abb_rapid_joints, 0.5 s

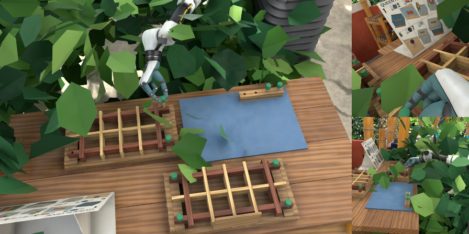R joints 26 57 56 78 -36 34, 547 -678 130, 68 43 -60, 54 -84 1, 7, tips 16 30 124, 16 60 126, 6 45 62, -10 43 56, -22 42 51. Torso joints 349. Base. Camera 1314 -686 1172, -54 4 -84, 13 99 -4
MoveAbsJ [25.9,57.3,55.7,77.5,-35.7,34.1], vmax, fine, tool0;
g_MoveTo 7.1;
Set_thumb [15.7,30.4,124.4];
Set_index [15.9,59.5,125.9];
Set_middle [6.1,45.4,62.3];
Set_ring [-10.1,43.3,55.7];
Set_little [-21.7,41.5,51.2];
Set_torso [348.6];
Set_base [0.0,0.0,0.0];

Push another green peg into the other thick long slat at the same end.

MoveAbsJ [26.3,56.8,54.9,77.7,-35.6,33.2], vmax, fine, tool0;
g_MoveTo 0.0;
Set_thumb [17.1,44.3,120.3];
Set_index [17.9,45.5,120.8];
Set_middle [6.0,44.9,62.5];
Set_ring [-10.4,42.7,55.7];
Set_little [-21.1,40.7,51.9];
